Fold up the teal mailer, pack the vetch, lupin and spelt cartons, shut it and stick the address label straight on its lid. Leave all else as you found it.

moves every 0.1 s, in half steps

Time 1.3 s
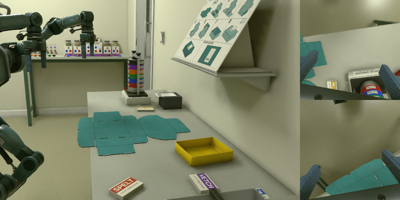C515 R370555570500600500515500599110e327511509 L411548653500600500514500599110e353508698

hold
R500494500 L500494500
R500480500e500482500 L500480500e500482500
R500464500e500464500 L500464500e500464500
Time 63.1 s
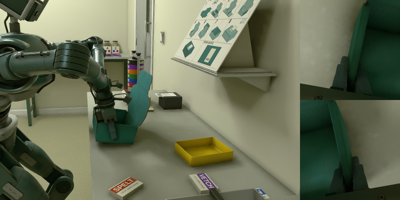C515 R464612510519598505525500403010e447527439 L452611565519598505525500403010e425531630

R496524499 L496526497500502498500
R498520500e504506503 L498522498
R500516500500500500500e505502505 L500518498
R500514500e505502505 L500516498500500500500
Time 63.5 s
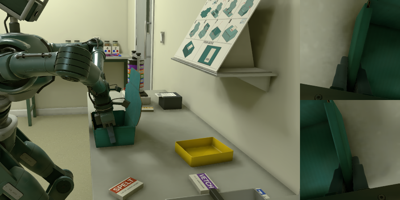C515 R463615510520598505525500403010e447529439 L451615564520598505524500403010e426534630

R500512500e505504505
Re505502507
hold
hold
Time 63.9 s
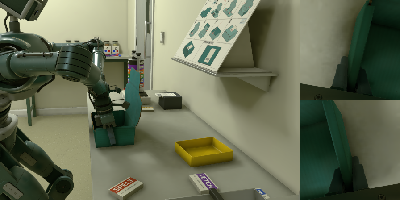C515 R463616510520598505524500403010e448529440 L452616564520598506525500403010e426534629

R500502502500500500522 L500502500500500502522
R500500502 L500500500
hold
hold
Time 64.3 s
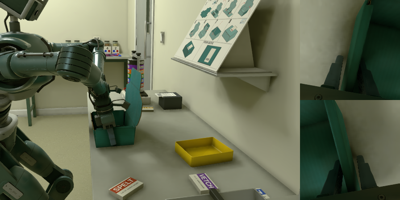C515 R463616510520598505525500403030e448529440 L451616564520598506525501403030e426534629

hold
hold
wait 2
L500500500500500500497
L500500500500500500496
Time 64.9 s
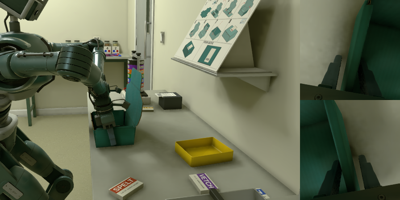C515 R463616510520598505524500403032e448529440 L452616564520598506525501403029e426534629

hold
L500500500500500500497
hold
L500500502500500500497
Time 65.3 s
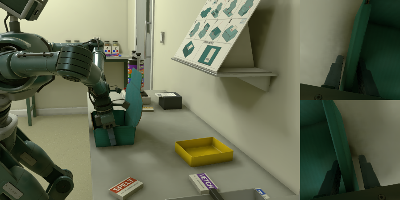C515 R463616510520598505524500403032e448529440 L452616564520598505525500403025e426534629

hold
L498500500500500500497
hold
L500500500500500500497
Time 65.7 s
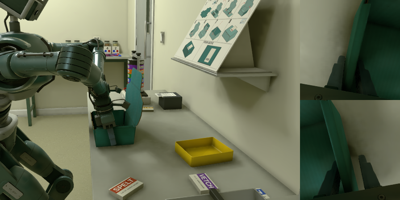C515 R463616510520598505524500403032e448529440 L451616564520598505525500403020e426534629

hold
L500500500500500500497
hold
L500500500500502500497
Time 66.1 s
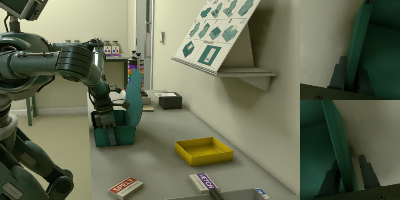C515 R463616510520598505524500403032e448529440 L451616564520598505525500403015e426534629

hold
hold
hold
L500498500500500500497
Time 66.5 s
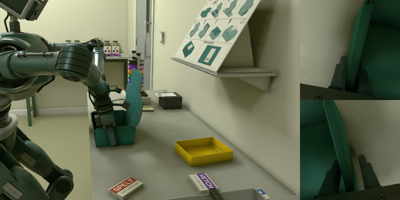C515 R463616510520598505524500403032e448529440 L452616564520598505524500403013e426534629

L500498500500500500496
R504498500500500496500 L500500500
R508498501501500490500
R514494502504500481497 L498502500
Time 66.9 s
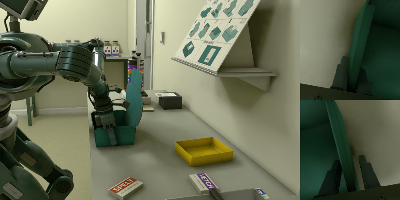C515 R464616510523597505525500403032e448529440 L452616564520598505524500403010e426534629

R523490505508500471497
R529488506509500463500
R531488506509500461500
R527488505508500467500
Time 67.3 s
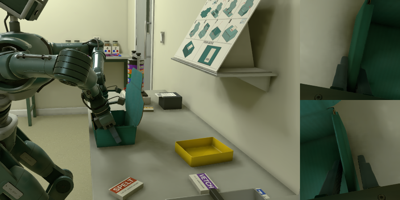C515 R469614512545588511525500403029e447532437 L451616564520598505525500403010e426534629

R521492503505500475500 L500500500
R512496500502500486500
R506500499501500494500
hold
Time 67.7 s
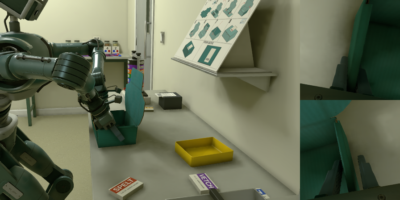C515 R471612512555582514525500403029e446534437 L451616564520598506525501403010e426534629

R504504500
R504504500500500498497
R504506500500500498496
hold
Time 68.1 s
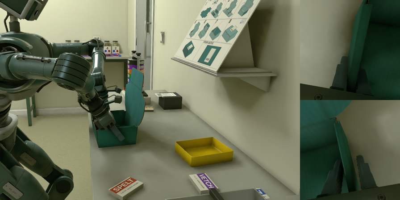C515 R472612512555582514525500403025e446534437 L451616564520598506525501403010e426534629

R502506498500500500497
hold
R502506498500500498497
hold
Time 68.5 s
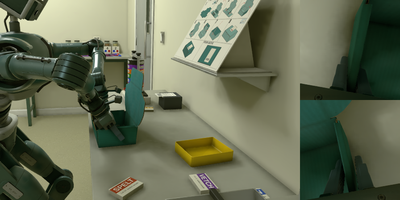C515 R472612512555582514525500403019e446535437 L451616564520598506525501403010e426534629

R502504498500500498497
hold
R502504498500500500497
hold
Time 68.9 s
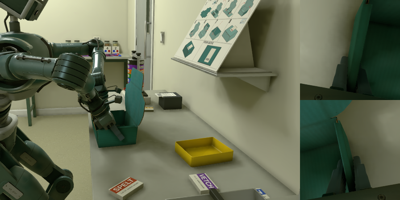C515 R471612512555582514525500403014e446535437 L451616564520598506525501403010e426534629

R504504498500502498497
hold
R504506498
R504506498500500498497
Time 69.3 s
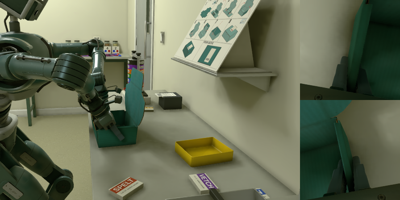C515 R471612512555582514525501403011e446535437 L451616564520598506525501403010e426534629

R504510498
R504512498 L500500500500500500508
R502518498498502498500 L500498500
R502526498 L500498500498502500515
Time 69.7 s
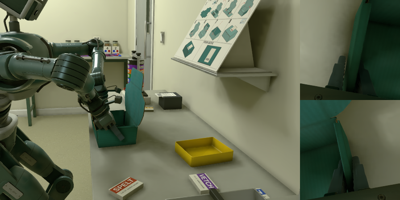C515 R472612512555582515525501403011e446535436 L451616564520598506525501403023e426534629

R502532498
R502536498 L502500500500500500500
R504536498500500498496 L506500501501500494500
R504532498500500496508 L512498502502500488500
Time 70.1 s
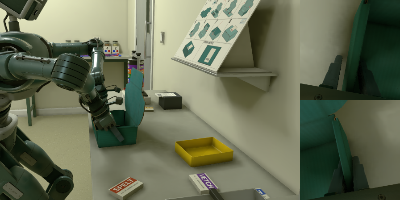C515 R471614512553584514524501403010e446535437 L452616564523597506524500403029e426534629

L523494505507500477500
L531490508510500467500
L533488508509500461500
L531488508507500463500
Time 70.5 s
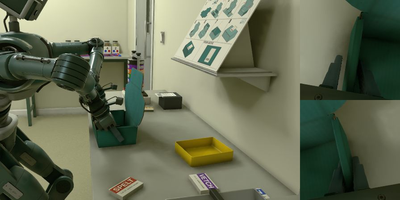C515 R471614512552584514525501403011e446535437 L457614566545588511524500403029e427533628

L525490505507500473500e506494485
L517494504506500481500
L512498502
hold
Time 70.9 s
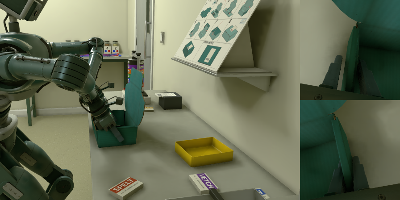C515 R471614512552584514525501403011e446535437 L460612566555582513524500403029e428532626

hold
hold
hold
hold
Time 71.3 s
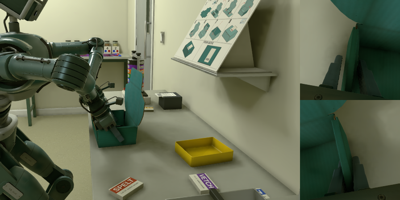C515 R471614512552584514524501403011e446535437 L460612566555582513524500403029e428532626

hold
L502502502502498500497
hold
L502504502500500500497
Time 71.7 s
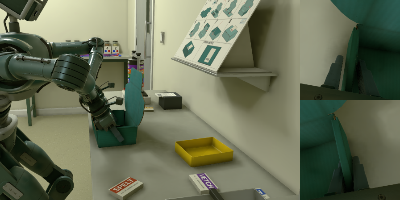C515 R471614512552584514524501403011e446535437 L460612566556582514524500403023e428532625

hold
L502504502500500500497
hold
L502504502502500500497
